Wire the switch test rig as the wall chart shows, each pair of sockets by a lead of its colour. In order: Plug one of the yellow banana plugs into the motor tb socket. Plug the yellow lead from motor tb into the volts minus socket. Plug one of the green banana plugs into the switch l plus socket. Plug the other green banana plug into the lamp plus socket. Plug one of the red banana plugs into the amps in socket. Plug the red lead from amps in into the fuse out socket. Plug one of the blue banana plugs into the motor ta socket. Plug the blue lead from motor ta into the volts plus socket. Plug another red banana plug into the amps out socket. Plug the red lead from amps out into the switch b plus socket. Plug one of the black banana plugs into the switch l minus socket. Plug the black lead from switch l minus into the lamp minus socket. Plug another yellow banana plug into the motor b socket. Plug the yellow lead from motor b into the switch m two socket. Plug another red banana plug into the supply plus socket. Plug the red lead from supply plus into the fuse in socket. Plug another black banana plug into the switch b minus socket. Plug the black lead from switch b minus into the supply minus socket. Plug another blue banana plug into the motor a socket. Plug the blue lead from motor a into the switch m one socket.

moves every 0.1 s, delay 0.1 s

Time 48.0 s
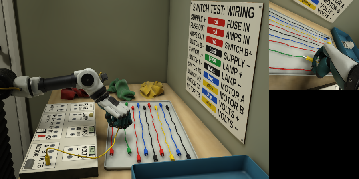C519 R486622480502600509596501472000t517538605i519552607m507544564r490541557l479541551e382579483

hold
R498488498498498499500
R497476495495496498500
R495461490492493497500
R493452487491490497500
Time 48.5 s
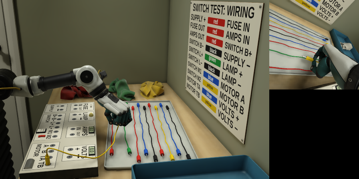C519 R486618479503600506597499474000t517538605i519552607m507544563r490542556l478541551e381579482

R493447485490489497500
R492449485489489497500
R492454483488488497500
R491462482488488497500
R490470480488487496500
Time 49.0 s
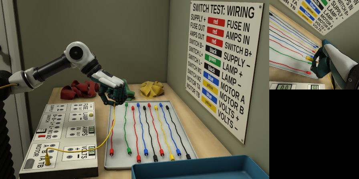C519 R483594471509599489599490494000t517538605i519552607m507544563r490542556l478541551e381579479

R489477478488487496500
R488486476488487496500
R488491474487487496500
R487496473487486496500
R487497473487486496500
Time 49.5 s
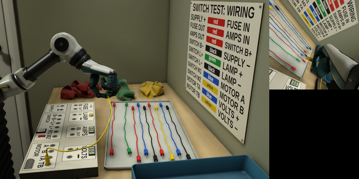C519 R478585458520594471597485519000t517538605i519552607m507544563r490542556l478541551e378583469

R487498473487486496500
R487498473487487496500
R487499473487486495500
R487501474487486495500
R487503476487486496500
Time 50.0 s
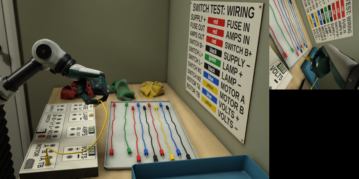C519 R473584444536583458588485545000t517538605i519552607m507544563r490542556l478541551e367586451

R488506477487486496500
R490509479487486496500
R490513480487487496500
R490516483487487496500
R490519485488487496500
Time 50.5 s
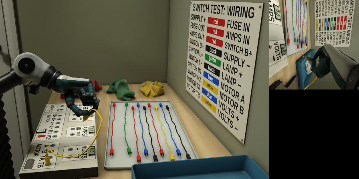C519 R469588431552569451574492567000t517538605i519552607m507544563r490542556l478541551e354584432

R490523489491490496500
R490527493493493497500
R490531499496496499500
R490531502
R492525504
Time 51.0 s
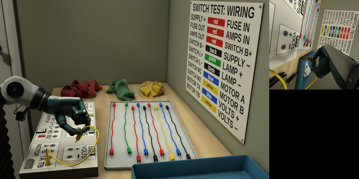C519 R464600426563559450562499578000t517538605i519552607m507544563r490542556l478541551e342583425

R494516503
R497507502
hold
hold
hold
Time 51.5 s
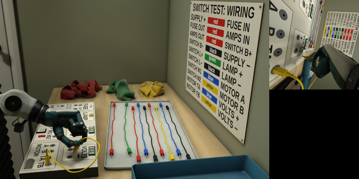C519 R462609427563559450562500578000t517538605i519552607m507544563r490542556l478541551e339586427

hold
hold
R497503505501500501500
R494507508502500503500
R493510509502500504500
